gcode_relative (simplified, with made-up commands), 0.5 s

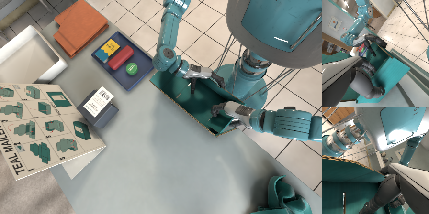R 368 -40 832, 7 47 -88, -70 65 30, 96, tips 14 -12 123, 21 106 124, 4 106 125. L 422 96 849, 23 -5 -97, -4 100 -6, 49, tips 15 -22 124, 21 -86 125, 3 -85 124. Base. Camera 621 91 1463, -10 -32 -94, -71 69 -15

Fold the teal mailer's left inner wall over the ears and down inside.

T1 G91 G1 X0.0 Y0.0 Z0.0 A0.0 B0.0 C0.0 S88.2
T1 M100 (thumb) -1.4 0.4 0.0
T2 G91 G1 X2.1 Y5.9 Z-5.1 A0.4 B-0.2 C-0.8 S34.5
